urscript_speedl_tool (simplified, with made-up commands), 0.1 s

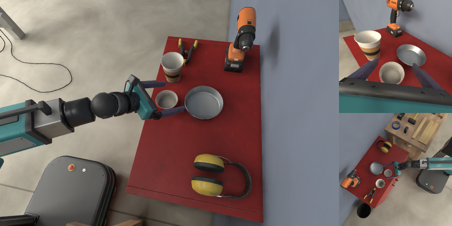R -22 607 369, 70 56 44, 53 0 -85, 124. Camera 671, -5 90 44, 100 5 0

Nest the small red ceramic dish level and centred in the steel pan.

speedl(in_tool([-0.075, -0.022, 0.014, 0.00, 0.00, 0.00]), a=5)
rq_move(9)
